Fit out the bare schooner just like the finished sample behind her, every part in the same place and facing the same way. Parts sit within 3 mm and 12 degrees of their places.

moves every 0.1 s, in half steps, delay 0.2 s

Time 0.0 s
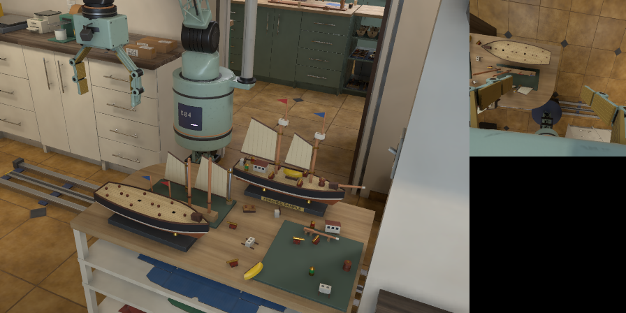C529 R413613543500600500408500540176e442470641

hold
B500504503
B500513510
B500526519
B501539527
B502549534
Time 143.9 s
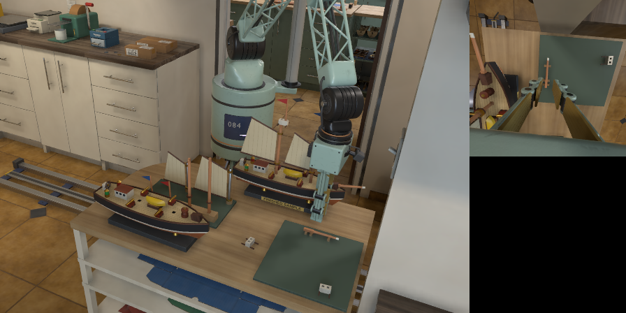C529 R571678503498600501456500410029e550506579

R502512499
R500508500
hold
hold
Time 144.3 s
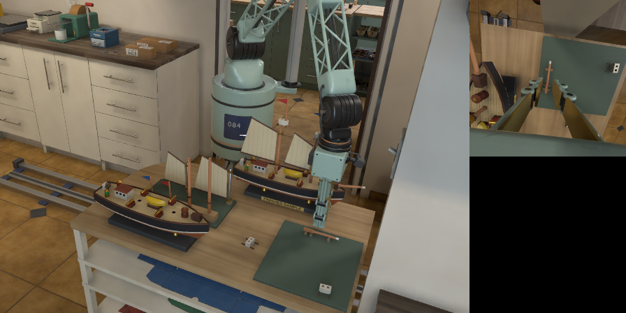C529 R572683503500600500460500408029e551509577

hold
hold
hold
R500522500500500500488
R500544500
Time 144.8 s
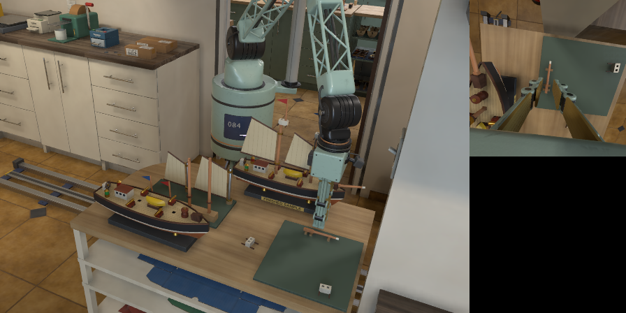C529 R572684503500600500460500408029e551509577

R499548498
R498532501
R498516501
R500512500
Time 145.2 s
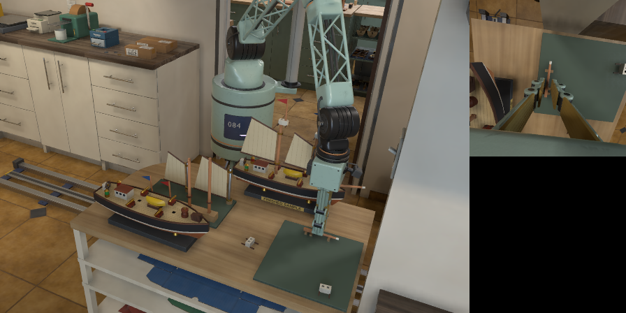C529 R572692503500600501460501408017e552514573

R500506500
hold
hold
hold
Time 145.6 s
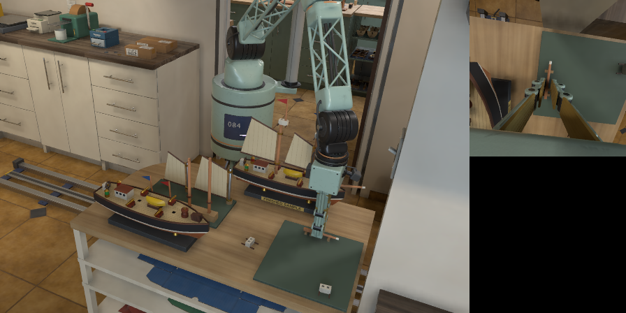C529 R572694503500600500460500408017e552516572

hold
R500500500501500502483
hold
R500500500500500500500
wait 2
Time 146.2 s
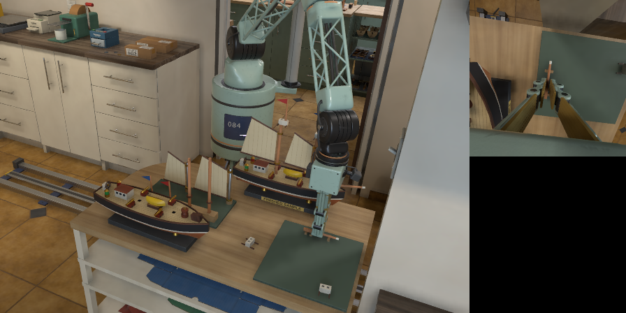C529 R572694503500600500460500409007e552516572

hold
hold
hold
R500484500
R500468500
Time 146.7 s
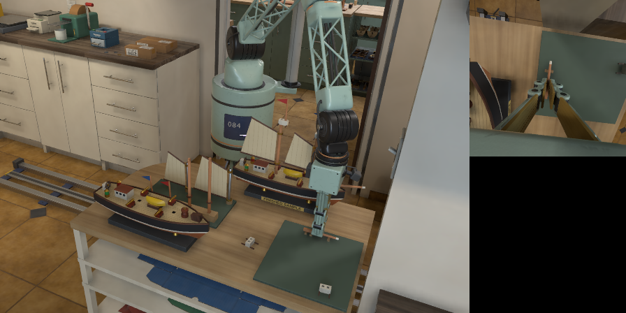C529 R572694503500600500460500408007e552516572

R491448497
R476438491499500498500
R453434484501500496500
R433438476501500496500
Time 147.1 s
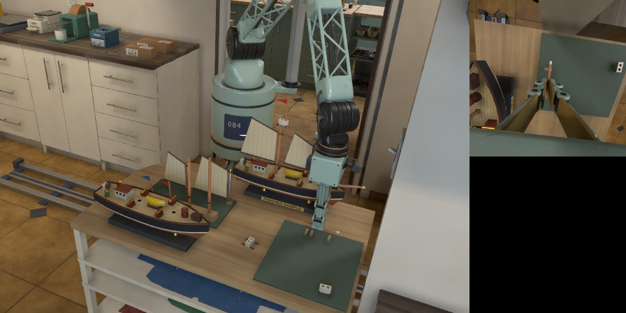C529 R570685502500600499460499408007e551511575

R421448472500502494500
R414454470498502494500
R411462468496500493500
R410466469496502493500
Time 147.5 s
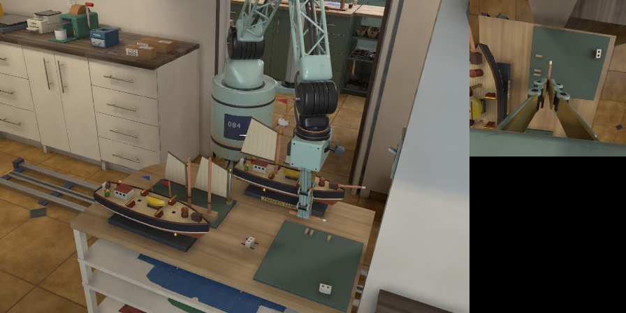C529 R553671496505600498459500409007e536502579

R407470468496502493500
R406472466496502493500
R403478469495502491500
R403482474495502491500
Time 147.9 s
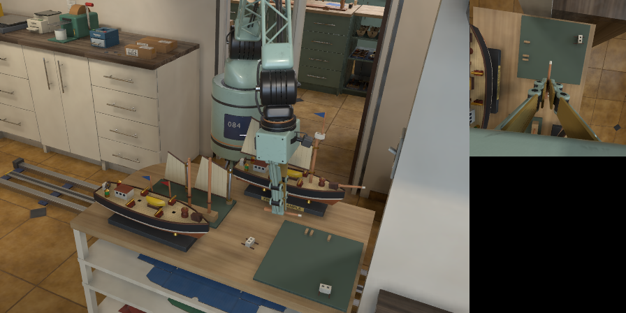C529 R533664488511599495458500409007e520500579

R403490474496502493500
R402498478497500497500
R409510486497500497500
R420518495
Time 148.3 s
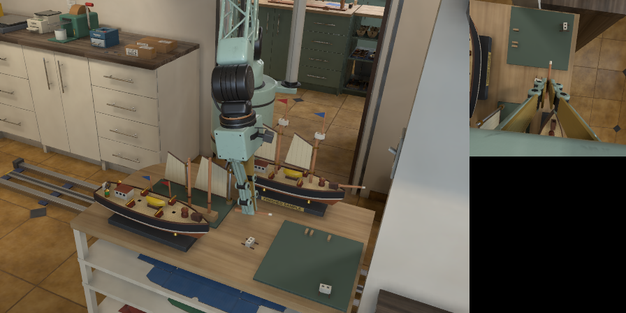C529 R511661483518598493458501409007e505502578

R441526501
R458528506498502501500
R473522507
R485514505
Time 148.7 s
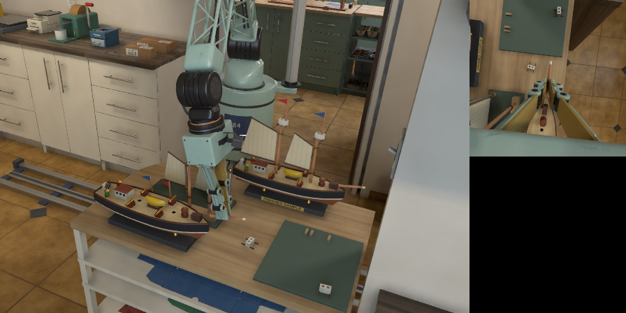C529 R498666482520598492458501409007e497505577

R491506505
R493504504
hold
hold
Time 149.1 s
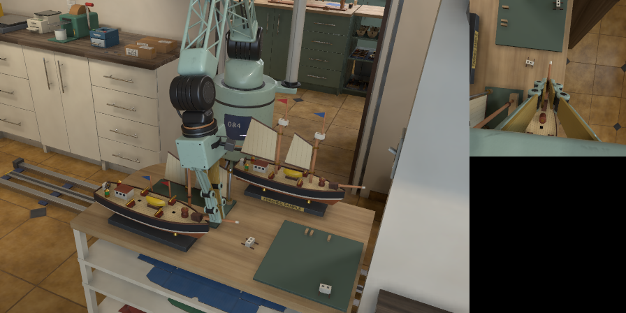C529 R495668483519598491457500410007e494506576

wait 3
R498500501
R494500502
R491502505
R491502505
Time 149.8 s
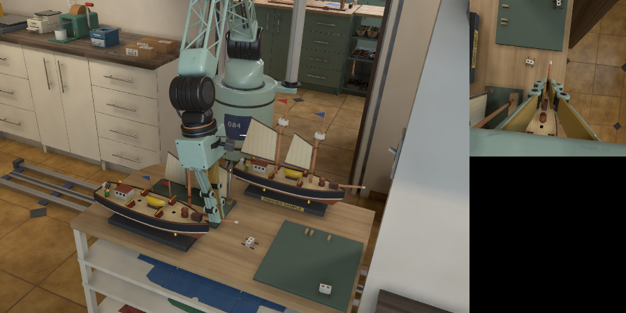C529 R494669483519598491457500410007e494506576

R491502505
R489502506
R489502506
R491502503
